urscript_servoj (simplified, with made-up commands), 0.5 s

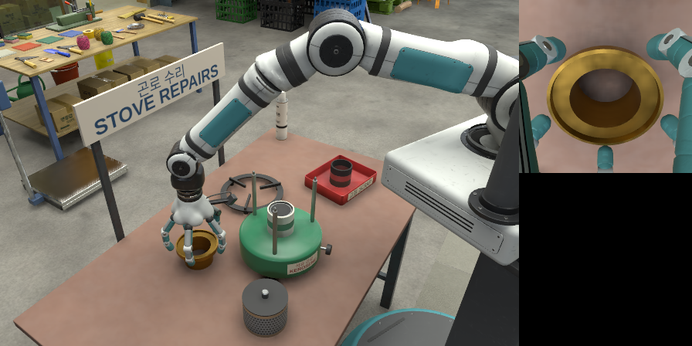R joints -53 68 68 0 44 -54, 455 520 721, 0 -1 -100, -29 96 -1, 116, tips 0 -65 147, 64 -21 147, 39 54 147, -39 54 147, -63 -20 147. Torso joints 678. Base. Camera -316 791 1476, 71 -42 -56, -52 -85 -2
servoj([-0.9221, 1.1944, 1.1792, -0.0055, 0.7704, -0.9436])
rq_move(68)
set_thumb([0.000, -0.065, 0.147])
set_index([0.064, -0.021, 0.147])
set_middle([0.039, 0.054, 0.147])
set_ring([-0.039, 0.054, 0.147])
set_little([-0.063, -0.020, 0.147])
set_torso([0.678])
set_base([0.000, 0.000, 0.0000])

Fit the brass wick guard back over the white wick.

servoj([-0.9219, 1.2057, 1.1730, -0.0057, 0.7629, -0.9435])
rq_move(110)
set_thumb([0.000, -0.057, 0.146])
set_index([0.046, -0.015, 0.145])
set_middle([0.028, 0.038, 0.145])
set_ring([-0.027, 0.036, 0.145])
set_little([-0.044, -0.014, 0.145])
